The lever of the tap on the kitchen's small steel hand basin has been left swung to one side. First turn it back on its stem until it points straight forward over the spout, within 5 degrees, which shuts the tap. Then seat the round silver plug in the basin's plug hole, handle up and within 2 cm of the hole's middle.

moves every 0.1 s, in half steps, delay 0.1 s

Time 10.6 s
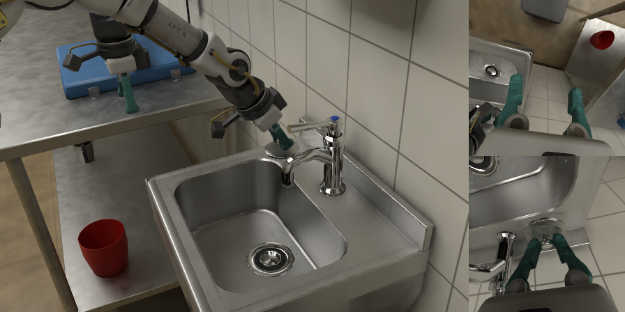C532 R512618442548586517466500594019e434523404 L441596455500600500464500593072e385489448

R457520433499540502500
R461528432500540500500
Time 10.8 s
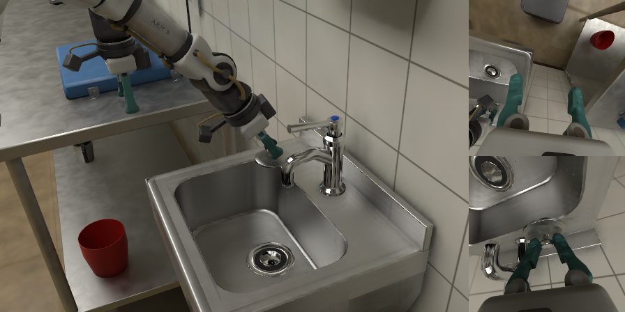C532 R507619435549587511479500598019e429521406 L441596455500600500464500593072e386489448

R469536433500540500500
R476542433498540499500
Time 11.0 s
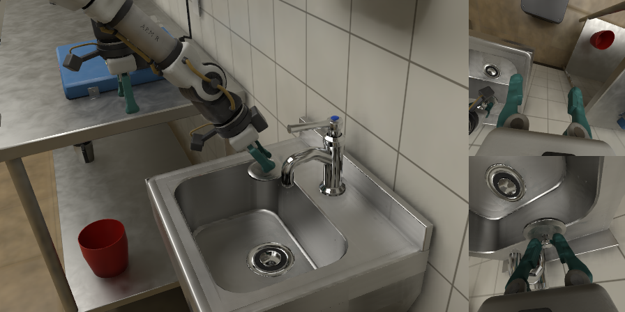C532 R505622430550587506489500599019e428521408 L441596455500600500464500593072e386489448

R485552437498540499500
R493560444498538499500
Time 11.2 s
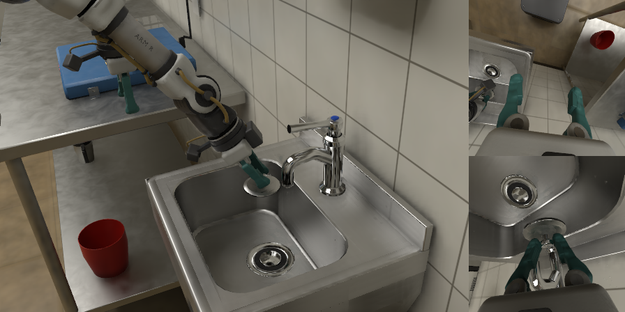C532 R503628422550587497507500600019e425525412 L441596455500600500464500593072e386489448

R501568451500532500500
R506576460500524500500
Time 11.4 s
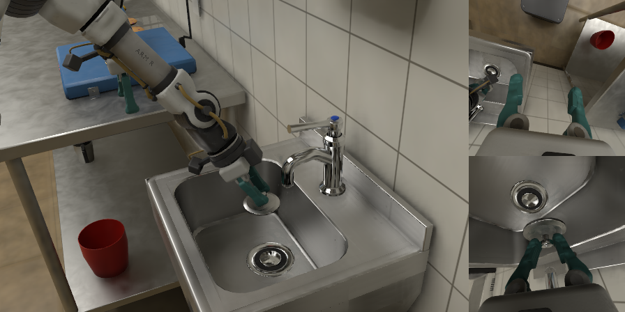C532 R502633419549587492516500599019e425528414 L441596455500600500464500593072e386489448

R509582469500514500500
R510584480
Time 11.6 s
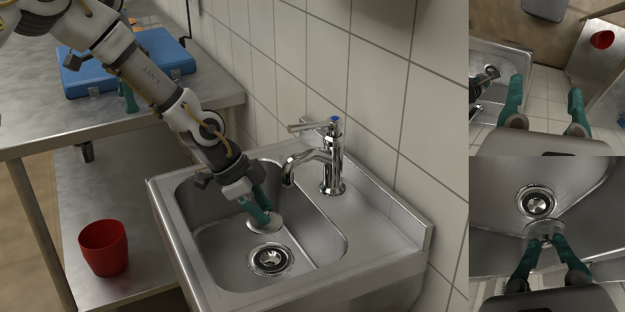C532 R504643414548587487524501597019e427539415 L441596455500600500464500593072e386489448

R504572489
R500554496
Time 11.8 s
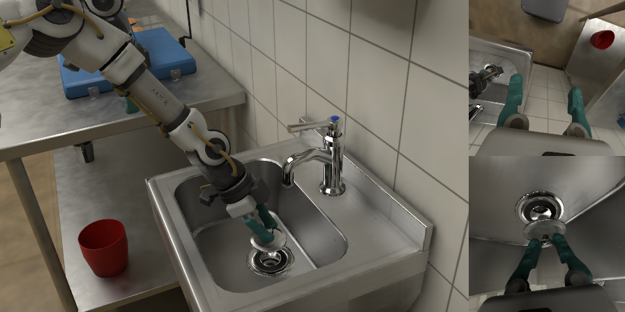C532 R505651413548587487525501597019e429546415 L441596455500600500464500593072e385489448

R498528499
R498510499
